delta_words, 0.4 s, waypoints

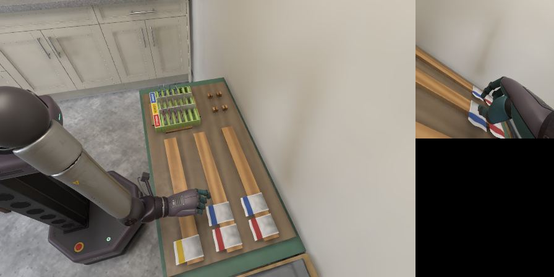R 6 706 227, 55 83 13, 81 -56 19, 5, tips 17 38 123, 21 71 126, 6 45 63, -10 43 55, -21 42 51. Base. Camera 808, 3 82 57, 100 -3 0

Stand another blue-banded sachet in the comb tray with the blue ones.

R right 5 down 40 near 35 tipaway 2 tipright 9 close 1i500500500m500499501r500499500l500499501 B500500500
